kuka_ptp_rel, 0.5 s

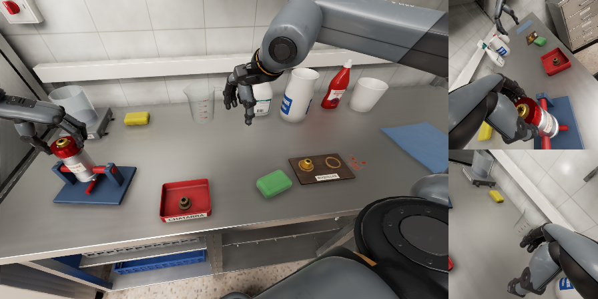R joints 69 104 -50 121 -88 66 -143, 483 -234 233, -1 0 -100, 100 8 -1, 67, tips 17 5 124, 27 88 125, 6 88 124, -16 89 121. L joints 91 72 -80 86 137 -73 -61, 592 203 184, -1 -1 -100, 0 100 -1, 50, tips 20 -13 124, 27 -79 125, 6 -79 125, -14 -43 56. Torso joints 636. Base. Head -24 46. Camera 124 -32 512, 64 -28 -72, -40 -92 0

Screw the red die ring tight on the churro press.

R: PTP_REL {A1 0.05, A2 0.07, A3 0.05, A4 0.14, A5 0.02, A6 0.04, A7 0.10}
R: GRIP(67.0)
L: PTP_REL {A1 0.09, A2 0.24, A3 0.33, A4 -0.04, A5 0.13, A6 -0.25, A7 0.10}
L: GRIP(52.4)
L: SET_thumb({thumb_x 5.2, thumb_y 37.0, thumb_z 9.9})
L: SET_index({index_x 1.9, index_y -21.0, index_z 3.3})
L: SET_middle({middle_x 0.0, middle_y -17.7, middle_z 4.9})
